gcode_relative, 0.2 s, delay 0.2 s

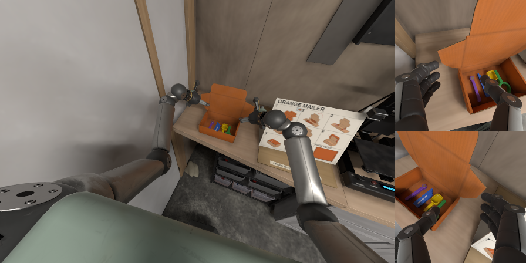R 732 -120 207, 74 23 -64, 49 -83 26, 81, tips 0 -50 145, 23 48 147, 0 48 147, -23 48 147. L 796 174 198, 67 -33 -67, -44 -90 1, 80, tips 0 50 145, 23 -49 147, 0 -48 147, -23 -48 147. Base. Camera 131 20 717, 62 17 -77, 26 -97 0

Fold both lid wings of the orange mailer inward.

T1 G91 G1 X7.6 Y0.4 Z-3.1 A4.1 B2.1 C-5.5 S81.3
T2 G91 G1 X0.0 Y0.0 Z0.0 A0.0 B0.0 C0.0 S81.0
